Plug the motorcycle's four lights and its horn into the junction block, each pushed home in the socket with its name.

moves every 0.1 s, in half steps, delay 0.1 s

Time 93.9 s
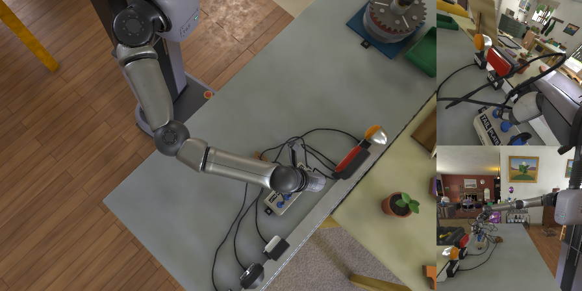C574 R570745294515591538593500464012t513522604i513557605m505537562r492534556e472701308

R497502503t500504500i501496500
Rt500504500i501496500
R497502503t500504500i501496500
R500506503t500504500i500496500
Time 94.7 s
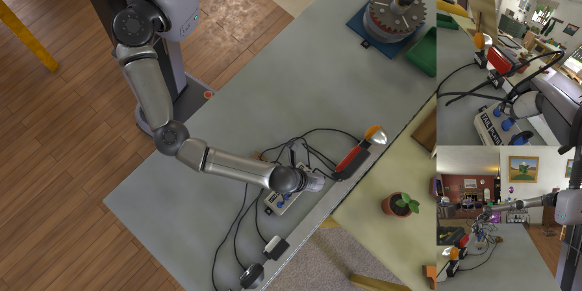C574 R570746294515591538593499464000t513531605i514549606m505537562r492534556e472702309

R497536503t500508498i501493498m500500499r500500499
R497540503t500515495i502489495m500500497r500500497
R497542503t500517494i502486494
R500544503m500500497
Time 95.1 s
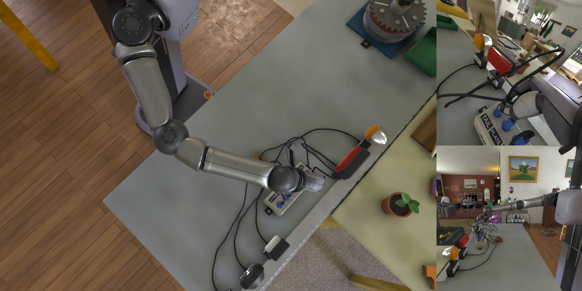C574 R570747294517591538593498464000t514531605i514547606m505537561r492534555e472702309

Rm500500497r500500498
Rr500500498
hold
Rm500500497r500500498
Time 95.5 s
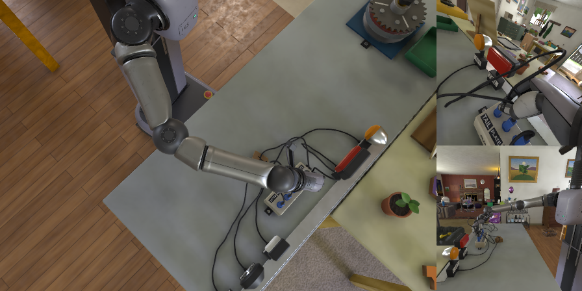C574 R570747294518591538593497464000t514531604i514547605m505537557r492534551e472702309

hold
R499534501
R499520501m500500498r500501498e497508500
R500506500
R500496500
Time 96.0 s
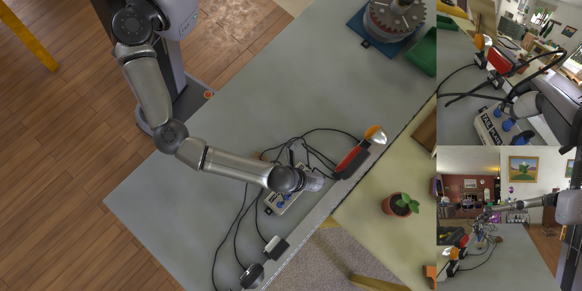C574 R570747294517591538593498464000t514531604i513547605m505537554r492534549e472702309

R500492500
Rm500501499r500501499
hold
hold
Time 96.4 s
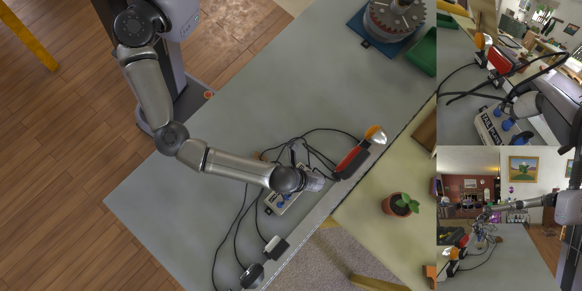C574 R570746294515591538593500465000t514531604i513547605m505538553r492535548e471702308

R500490503t500513495i502488495
R500488503t500503498i501497498m500500503r500499503
Rt499492500i499508500m500499505r500498506
R499488499t499489500i499512500m500499505r500498506
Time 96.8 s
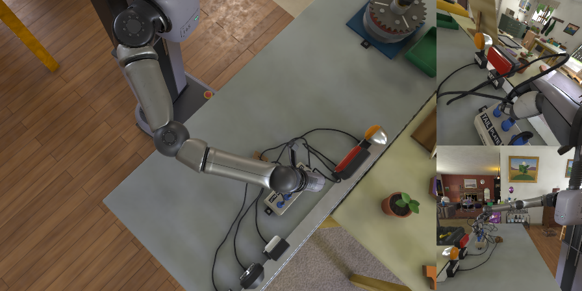C574 R570746294515591538593500464000t513531604i514547605m505538554r492535549e471702308

R489486491t500488500i499513501r500499505
R482476478t500493500i500507500m500500502r500500503
R481448465m500500502
R481418460
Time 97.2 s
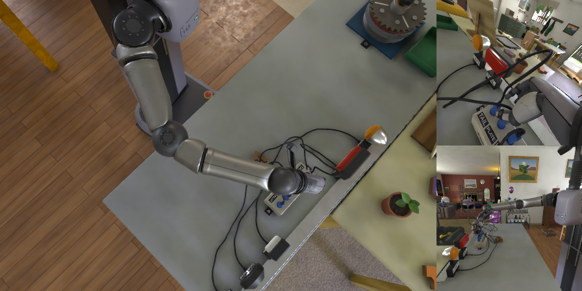C574 R569743291515591538593500464016t513519604i513559605m505537559r492534555e471701308

R472398452t500501500m500500502e492460491
R459396448t500501500m500500502e485460490
R452410449e478468491
R452432458
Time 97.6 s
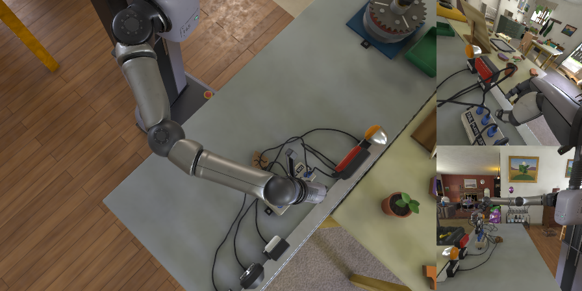C574 R564728283515591538593500464016t513520604i513559605m505537561r492534555e469695306

R463454469m500500501
R476472484
R489484494
hold
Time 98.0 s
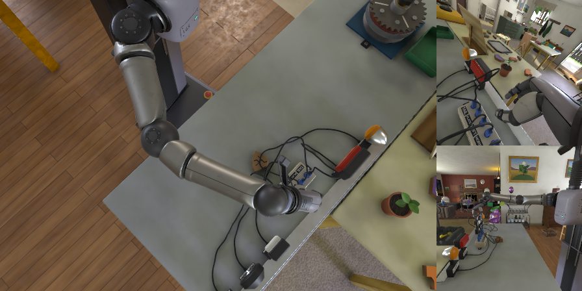C574 R558720278515591538593500464016t513520604i513559605m505537562r492534555e466691305

hold
hold
hold
hold
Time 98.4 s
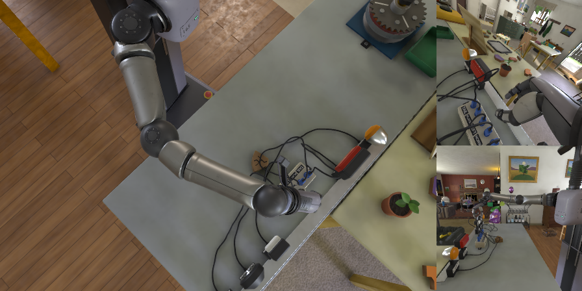C574 R558720277515591538593500464016t513520604i513559605m505537562r492534555e466691305

hold
hold
hold
hold
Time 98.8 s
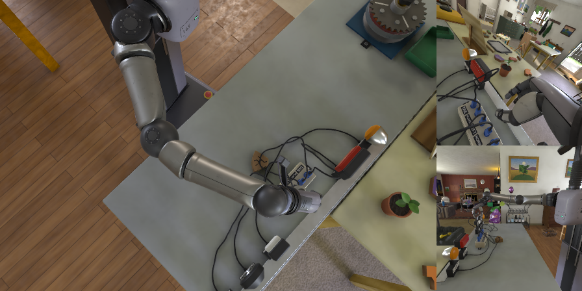C574 R558720277515591538593500464016t513520604i513559605m505537562r492534555e466691305

done
